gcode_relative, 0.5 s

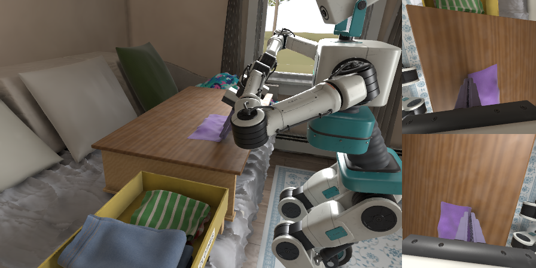R 431 -124 780, 41 1 -91, -91 -2 -41, 7. L 425 128 780, 40 1 -91, 91 2 40, 2. Base. Camera 193 1060 1184, 30 -87 -39, -94 -33 2

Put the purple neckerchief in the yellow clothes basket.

T1 G91 G1 X4.5 Y0.6 Z7.8 A0.1 B0.9 C0.0 S29.3
T2 G91 G1 X4.4 Y0.2 Z9.1 A0.2 B0.8 C0.3 S29.4
